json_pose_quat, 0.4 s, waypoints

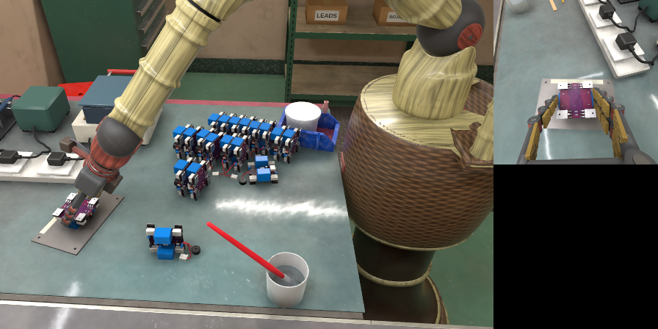R 834 226 40, 55 -11 -83, -21 -98 0, 73. Camera 407 876 722, 5 -77 -64, -100 -6 0
{"arm": {"position": [0.834, 0.226, 0.040], "rotation": [0.029, 0.951, -0.101, 0.292], "gripper": 0.073}}

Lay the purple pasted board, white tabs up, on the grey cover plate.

{"arm": {"position": [0.834, 0.227, 0.037], "gripper": 0.096}}
